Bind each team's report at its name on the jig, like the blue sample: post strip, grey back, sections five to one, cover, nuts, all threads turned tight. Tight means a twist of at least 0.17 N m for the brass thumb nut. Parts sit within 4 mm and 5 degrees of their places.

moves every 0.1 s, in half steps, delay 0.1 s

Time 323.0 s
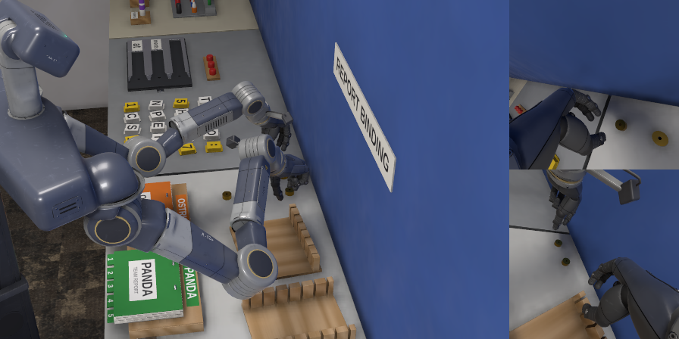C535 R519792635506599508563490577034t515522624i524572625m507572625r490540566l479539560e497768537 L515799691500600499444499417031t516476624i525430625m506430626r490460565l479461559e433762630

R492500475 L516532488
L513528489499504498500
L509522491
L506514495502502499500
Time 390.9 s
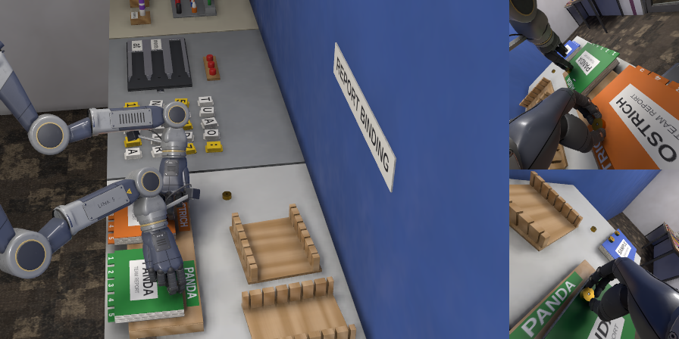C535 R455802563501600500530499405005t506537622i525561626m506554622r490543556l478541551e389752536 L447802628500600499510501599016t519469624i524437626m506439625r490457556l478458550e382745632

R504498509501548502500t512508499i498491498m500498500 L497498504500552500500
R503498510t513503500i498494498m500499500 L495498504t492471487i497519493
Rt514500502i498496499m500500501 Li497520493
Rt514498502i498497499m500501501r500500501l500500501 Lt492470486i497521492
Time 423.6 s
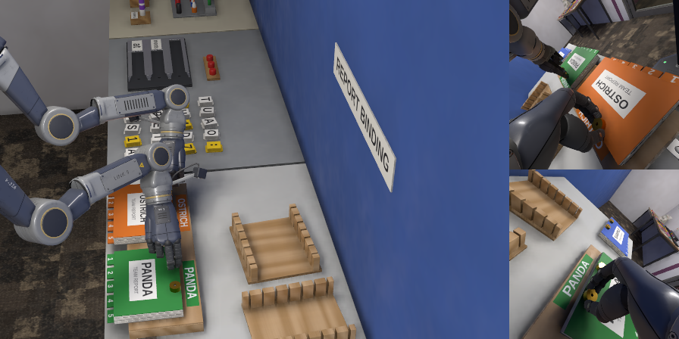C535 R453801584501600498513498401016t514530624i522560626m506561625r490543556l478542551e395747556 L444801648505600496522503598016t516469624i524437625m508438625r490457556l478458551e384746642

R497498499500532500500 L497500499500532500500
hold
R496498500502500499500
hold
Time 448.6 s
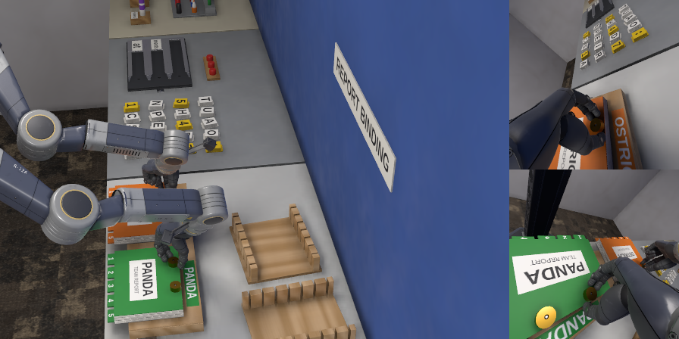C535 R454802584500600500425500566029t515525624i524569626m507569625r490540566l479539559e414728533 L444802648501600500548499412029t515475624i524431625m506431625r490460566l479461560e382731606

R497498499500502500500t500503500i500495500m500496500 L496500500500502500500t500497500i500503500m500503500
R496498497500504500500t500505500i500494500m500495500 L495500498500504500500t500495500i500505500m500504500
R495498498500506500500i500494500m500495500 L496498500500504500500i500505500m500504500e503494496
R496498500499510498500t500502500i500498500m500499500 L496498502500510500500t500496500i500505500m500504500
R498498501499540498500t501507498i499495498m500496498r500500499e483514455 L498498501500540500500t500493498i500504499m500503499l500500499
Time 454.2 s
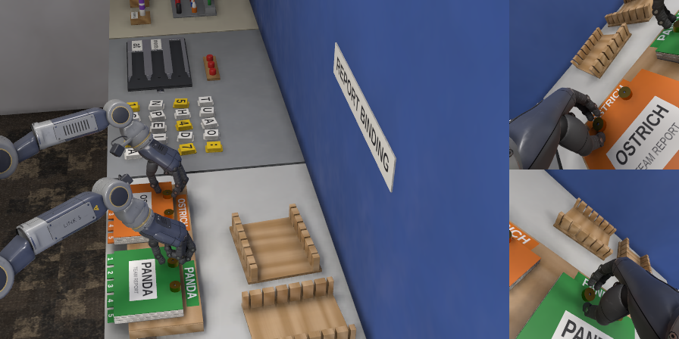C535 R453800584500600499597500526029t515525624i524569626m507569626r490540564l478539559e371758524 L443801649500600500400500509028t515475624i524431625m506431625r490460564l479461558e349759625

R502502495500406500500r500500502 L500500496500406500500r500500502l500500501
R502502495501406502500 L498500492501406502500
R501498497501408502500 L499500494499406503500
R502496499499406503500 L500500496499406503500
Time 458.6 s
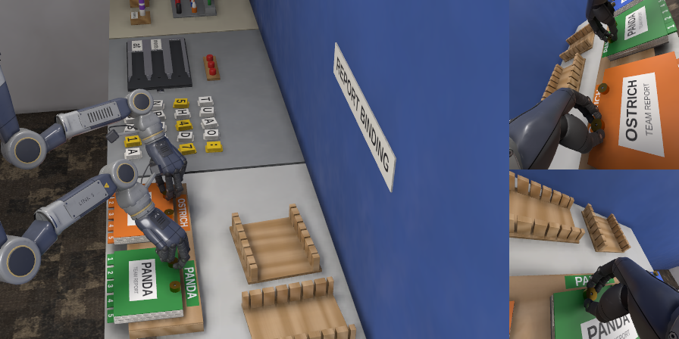C535 R453802584500600500583500445017t515531624i524563626m506563625r490542556l478542551e381756534 L444802648501600501439500580017t516469624i524438625m506437624r490457556l478458551e364756629

R496498502500590500500t502514496i498491497m500493497 L499498503498592501500
R498498501500592500500t502513496m500494498e555460571 L499496503501592502500t500480493i498510497
R497498499500592500500t502512497i498492498 L499498503501592502500t499483494i498508497m499507497
R499498498500592500500t502511497m500495498 L498498501501592502500t499484495
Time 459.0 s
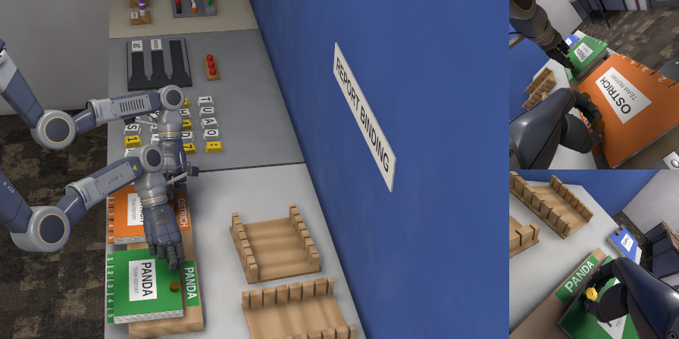C535 R453802584501600500529499404017t515531624i524563626m506563625r490543556l478542551e393750549 L444802648501600500504500600017t516469624i524438625m507437624r490457556l478458551e380748638

R499498498501584502500t502511497i498493498 L498498501501586502500m499506498
R499498498501552502500t502510497 L498498501501554502500t499483494i498509497m500507497
R497498499500518500500t502509498i499494498m500496499 Lt499481494i498511497m500508497
R496498497t502508498 Lt498480493i498512496m500509496
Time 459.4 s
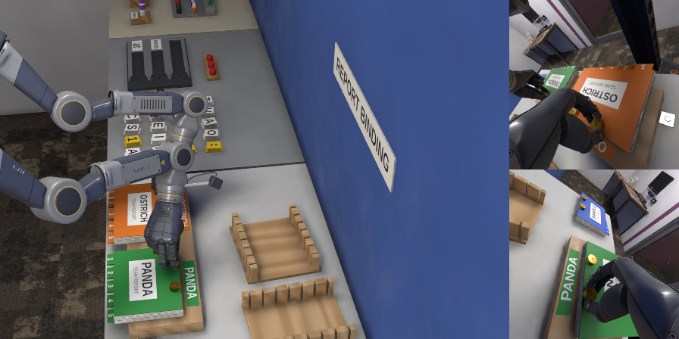C535 R453802584500600499480499402017t515531624i524563626m506563625r490543556l478542551e400741561 L444802648501600500551500586017t517469624i524437625m506437624r490457556l478458551e390740645

Lt498479492i498513496m500510496
Rt501506499i499495499m500497499 Lt499484495i499509497m500507497
R499500498500498500500t500502500i499498500m500499500 Lt500494498i500503499m500503499
R499500498500494500500t499500500i500501500m500501500 L498498501501496502500t501501500i500499500m500499500
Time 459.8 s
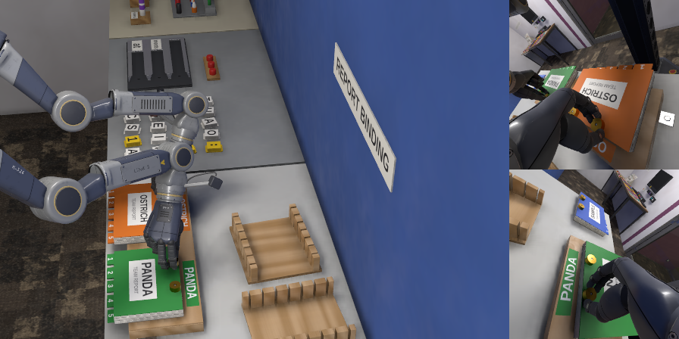C535 R453802584500600499480499402018t515530624i524563626m506563626r490543556l478542551e400741561 L444802648501600500551500586017t516469624i524437625m506437624r490457556l478458551e390740645

R497500499502486499500t500498500i500502500m500503500 L498498501501488502500t500502500i499497500m500498500
R496500497502474499500t500497500i500503500m500504500 L496498502500474500500t500503500i499496500m500497500
R496498497500442500500t500496500i500504500m500505500 L495496503500440500500t500503500m500497500e473526476
R497496499500410500500m500503500 L495496503499408503500i500498500
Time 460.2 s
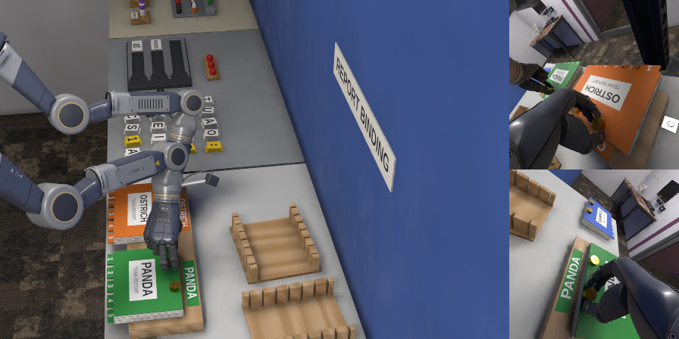C535 R453802584500600500496500400024t515528625i524566626m506567626r490543556l478542551e399743559 L444802648501600500538500593023t517472624i523433625m506434625r490457556l478458551e389741645

R495496498500394500500r500499502l500499501e458542418 L494496501499394503500
R495494498500392500500r500498506l501498505 L493494499500394500500
R496494500500392500500r500498504l500499504 L496494500500394500500t499501500m500499500r500502504l500501504
R499496498500392500500r500497504l500499503e434530423 L500494500500392500500t499502500i500499500r500501503l500501503e415536453
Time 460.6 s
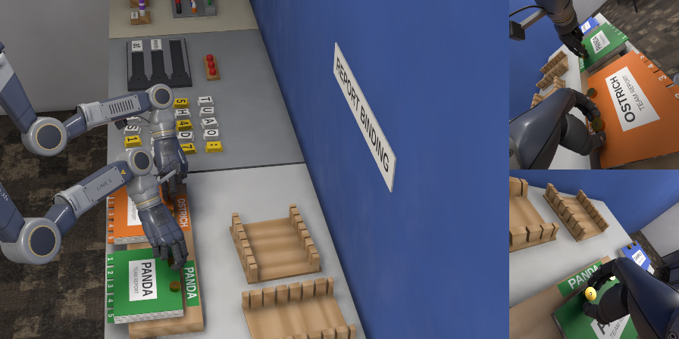C535 R453801584500600500568500427029t515525624i524569626m506569626r490542559l478540554e389752542 L444801649501600500461500592026t517473624i524432625m506433625r490457556l478458551e375751635

R501498497500392500500i499500499r500498504l500500502 L499496498500392500500t498502500r500502507l501502506
R501498497500394500500e432518442 L499498498500392500500r500500504l500500503e405526470
R499498498499398498500 L499498498500398500500r500500504l500500503
R498500496501402497500r500500502l500500502e475494450 L500498496500404500500m500499500r500500502l500500502
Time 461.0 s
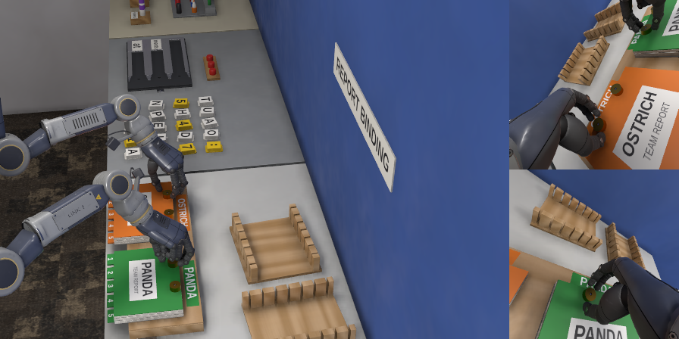C535 R453801584499600499600501498029t515525624i523569625m506569626r490539564l478540556e374758528 L444801649500600500406500535029t515475624i524431625m506432625r490459562l478460556e355758626

R500500496502406499500 L500500496499406498500r500500502e456496468
R502500495500408500500 L500502496499406498500r500500502
R503502496499406503500r500501501l501499502 L499500494500406500500r500500502l501500501
R503500496499406503500 L499500494499406503500r500501501
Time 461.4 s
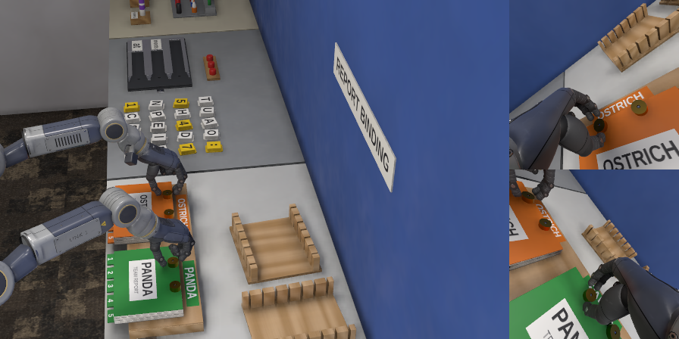C535 R453801584501600499576500564029t515525624i523569625m506569626r490539565l478540558e374754515 L444801649501600500406501465029t515475624i524431625m506431625r490459565l478460558e344757619

R503496496501406502500 L499500494499406503500r500501501
R500496500501404502500 L498498496499404503500l500501501
R500496504501402502500 L500498500500402500500
R500494504501398502500 L501496502500398500500
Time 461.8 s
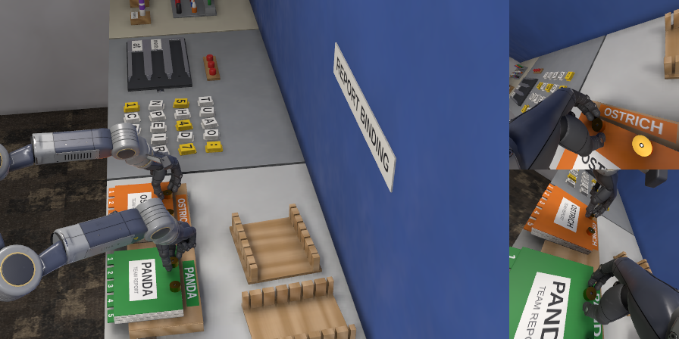C535 R453801583500600499515501599029t515525624i523569625m506569626r490540566l479539560e391741508 L444801648501600499452499412029t515475624i524431625m506431625r490460566l478461559e353746602

R500494504500394500500 L501496502501392502500
R499500503500392500500 L501500502501390502500l501500500
R498508501500396500500 L499506503500396500500
R498504501502432499500 L497504504500434500500e573462531
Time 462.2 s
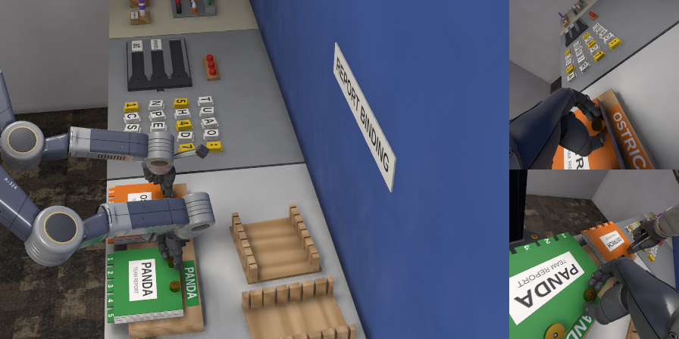C535 R453801583500600499440501580029t515525624i523569625m506569626r490540566l479539560e409731522 L444801648500600500530500404029t515475624i524431625m506431625r490460566l479461559e373735602

L496498502500476500500
R495498498500496500500
hold
hold
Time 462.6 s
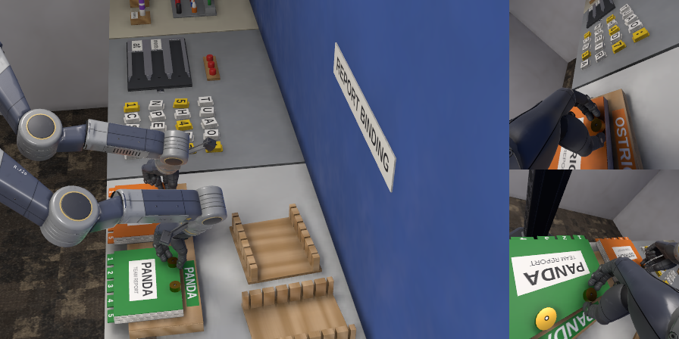C535 R453802584500600500425500566029t515525624i523569625m506569626r490540566l479539560e414728531 L444802648500600500548500412029t515475624i524431625m506431625r490460566l479461559e382731605

hold
hold
R499498503497502499500t500505500i500493500m500494500 L499500503t500494500i500507500m500507500
Ri500490500 L499500503t500497500i500502500m500501500
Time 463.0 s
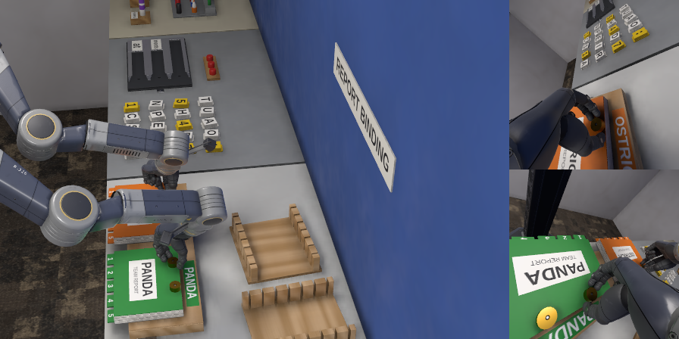C535 R453802584500600500425500566028t515525624i523569625m506569626r490540566l479539560e414728532 L444802648500600500548500412029t515475624i524431625m506431625r490460566l479461559e382731605

R498498501t500505500i500493500m500494500 L497500504499502498500t501484496i499508498m500507498r500500498l500500498
R498498501500502500500t500505500i500501500m500494500 L496500502499504498500t500498500i500504500m500499500r501500500l500500501
R497498499500504500500t501509498i499495499m500495498 L498498501500504500500t500503501i500503501l500500501
R497498499500512500500t502525490i498486495m499488494r500500497l500500498e499498489 L498498501500510500500t500491498i500504499m500505499r500499500l500499500
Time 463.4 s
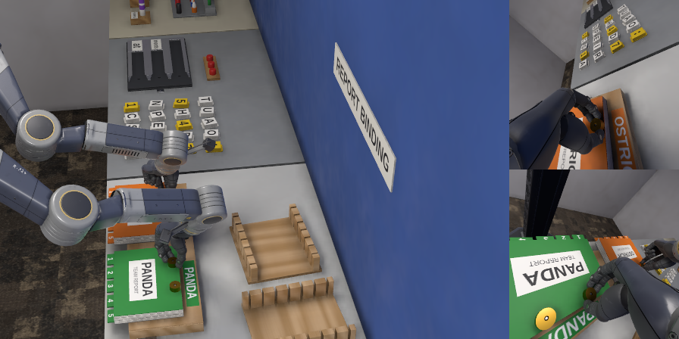C535 R454802584500600499426501567019t515530625i524565626m506563627r490540566l479539560e414728532 L444802648501600500546499411020t515470624i523437625m506434625r490460565l479461559e382731605

R497498499500542500500t503530487i498482494m499485492l501500497 L498498501500540500500t503472489i498511495m499513494r499500497l501500498
R497496499499574498500t503528488i498484494m499486493r500500497 L496498500500574500500t503468487i498514494m499515494l501500497
R496496500501588497500t504529488i497483494m500484493r500500497l501501497e441540420 L494496501500590500500t503471487i498512495r500500497l501500497e414544475
R496496502501592497500t505530488i496483494r500500497 L495496503500592500500t502468485i498514495m500515493r500500497
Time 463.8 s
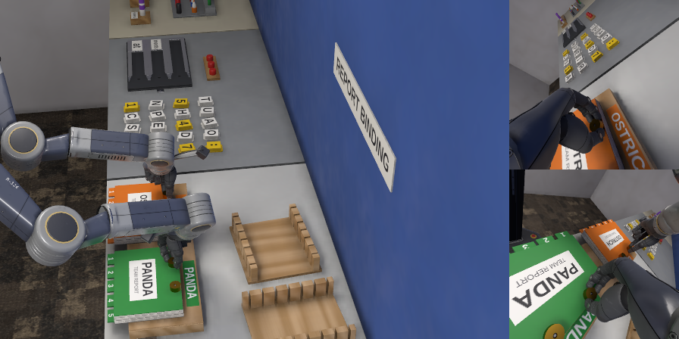C535 R454802583500600499457501590015t514532624i525562625m506562625r490540563l479539557e408732522 L444802648500600499510499400015t517467623i523439624m506436624r490460563l479461557e373736601

R496496502500592500500t506531486m499483492l500500498 L495496504499592498500t502465482i497516493m500518491l501500498
R497496504500592500500t507533485i496482493m498482491r500500497l500500498 L496496506501590497500t501464481i497517493m500519491r500500497l500500498
R497496504500590500500t506527489i497485495m499485493l500500498e440530469 L496496506501588497500l500500498e442538522
R497496504501588497500t506523492i498487496m500488495r500501497l500501498 L498496505501588497500r500499497l500500498
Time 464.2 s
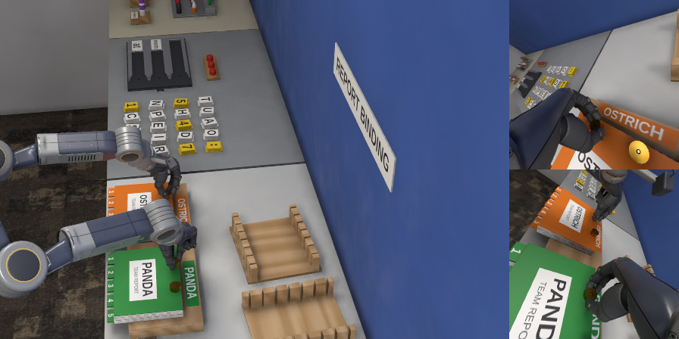C535 R453802583500600499524501597015t513532624i524562625m505562625r491540560l479539554e393740509 L444802648500600499444499417015t518467623i523439624m507436624r490460560l479461555e355745601

R497496504499588498500i498488496l500501498 L498498505501590497500
R496498502500590500500 L496498506501590497500r500499498l500499498
R496498502500592500500t507524491i497487495r499501499l500501499 L496498506499592498500
R496498502499594498500t508525490m500487494r499501499l500501499 L497498508499592498500
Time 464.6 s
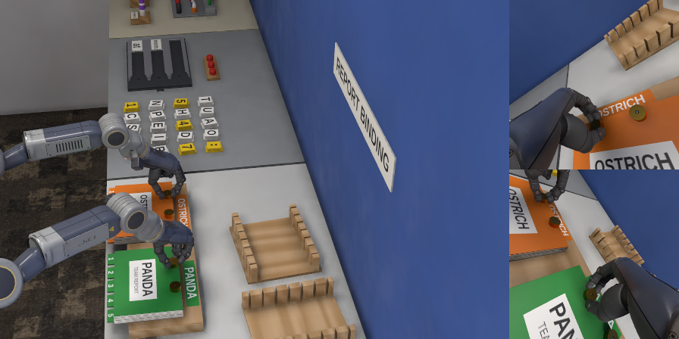C535 R453802584500600500579500561016t512531624i525561625m505562626r491541557l479541552e380749510 L444802647500600500405500470014t519467623i523439624m508436624r490459558l479460553e345755614

R498498501499594498500 L499498507499592498500t499463480i498516493r500499499l500499499e536510547
R498498501498594501500t509526490m500486494r500501499 L499498507500592500500
R496498502498594501500t510527489i497487495m500486493r500502499e539500552 L502498508500592500500
R496498502497594499500 L502496508497592499500t496464481r499499499l500499499
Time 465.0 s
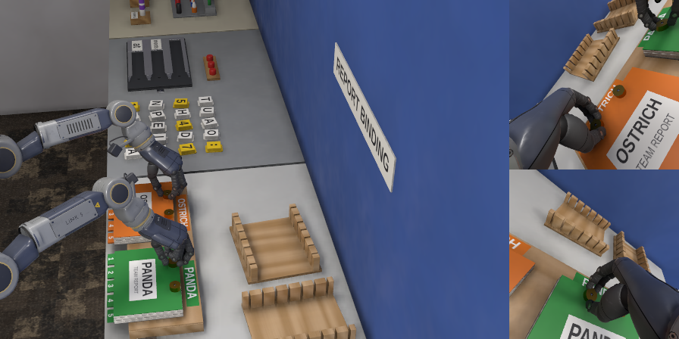C535 R453802584500600500600500496015t511531624i525561625m506563626r490542556l478542551e373758525 L443802648499600501408499538014t520467623i523439624m508437624r490458557l478459551e351758625

R497498504497594499500m499485493 L502496508497592499500
R497498504498594501500t512527489i496486495 L502496508499592498500
R496498502500594500500t513527489m498483492 L501496506499592498500e586464540
R496498502500594500500 L501496506499592498500
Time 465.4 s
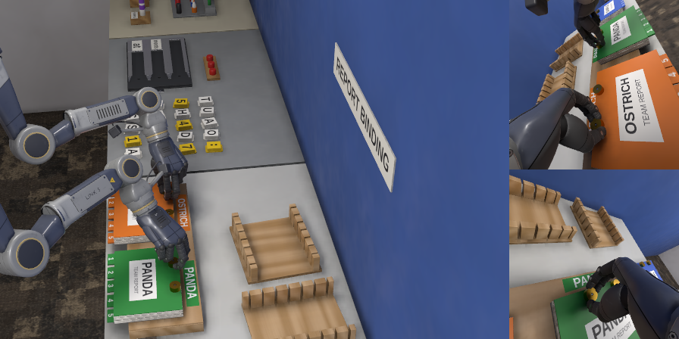C535 R453802584501600500575499433015t509532623i525561625m506563626r490543556l478542551e385755537 L443802648500600500453500588014t521467623i524439624m508437624r490457556l478458551e369754631

R496498502500594500500t515527489i496485494 L503498505500592500500t494464481
R497498504500592500500t516527489i497484494m501487494e551456573 L503498505500592500500
R502498504500592500500t518526490i497482493m501491496 L502498504500592500500
R508496503502588499500t518523491m501496499 L503498501500588500500
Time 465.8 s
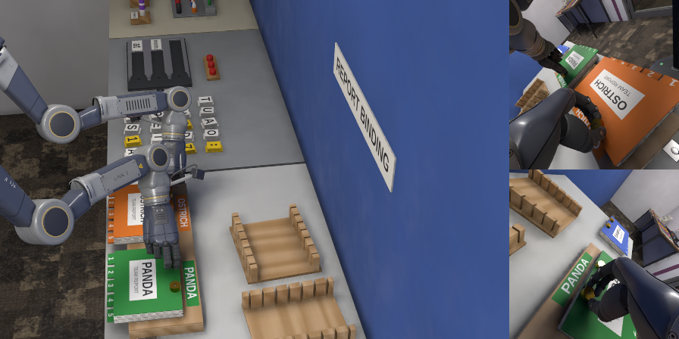C535 R452802584500600499515499401009t509535623i524563626m506555623r490543556l478542551e395748552 L444802648501600500520500598014t521467623i524438624m508437624r490457556l478458551e384746641

R511496504502558499500t518521492m500498500 L503498501501558502500t493464481i498516494
R509498500502522499500t517518493i496484494m500500501 L501498502501524502500
Rt516514495i496485495m500501501 L501496502t492465481
Rt514511496i497487495m500502500
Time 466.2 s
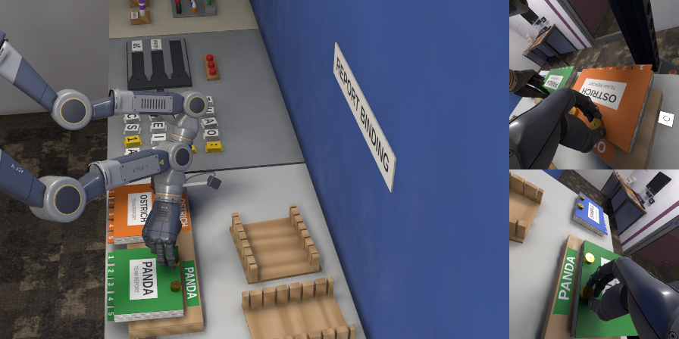C535 R452802584499600498480498402007t509537622i524564626m506554623r490543556l478542551e400741561 L444802649501600499552500586014t521466623i525439624m508436624r490457556l478458551e391739646

Rt513510497i498488496m500503501 L501498502
Rt511507498i498490497 Lt494471487i497512496m498515493
Rt504503499i499496499m500500501 L501498502500498500500t496489496i499505498m499506497
R511498499501496497500t500499500i499500500 L502498499500496500500t500501500i500499500m500499500
R508498498501488497500t500498500i500501500m500501500 L500498500500490500500t500503500i501499500m501498500
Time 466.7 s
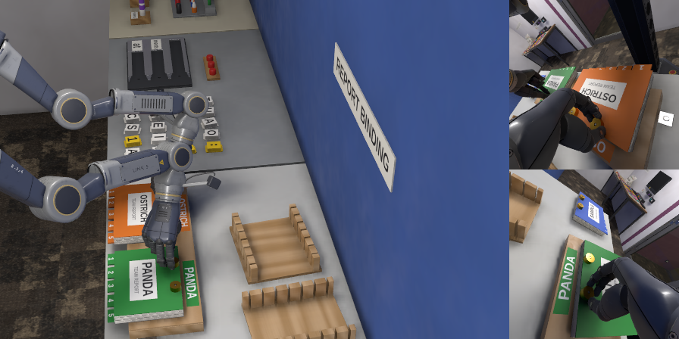C535 R452802584500600499480499402009t509536623i524565626m506556624r490543556l478542551e400741561 L444802649501600499551500586014t521466623i524438625m507436624r490457556l478458551e391739646

R506498499502476499500t501497500i500503500m500503500 L498498501500478500500t499503500i500498500m501497500
R507498496502444499500t501496500i500503499m500504499 L498496501501446502500t499504500i500497500m501496500e473526477
R505496497502408499500t503492501i500505499m501512501r500499502l501498502 L498496501501412502500
R505494497502392499500t504492502m501515502r500498506l500498505 L496496500500394500500i500498499
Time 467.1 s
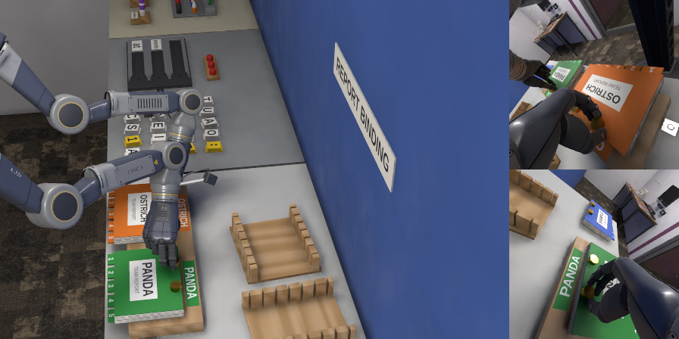C535 R452802585499600499501499400015t509533622i524569626m505557623r490543556l478542551e398745557 L444802649501600499531500595022t521470623i525434625m508432625r490457556l478458551e388742644

R505494497500388500500t504494501m502516502r500498504l500499504e455536413 L497496499500392500500e429544446
R501498497500388500500t503497501i500498500m502510501r500497504l500499503 L499496498500392500500t499502500m500502500r500500501l500500501
R497498499500390500500t502499500i500497500m500500501r500498504l500500502 L499494498500392500500t499502500i500501500m499502500r500501502
R497496499500390500500m500496500e429524428 L497494499500392500500t497503501i499500501m499501500r500501504l501502503e407532459
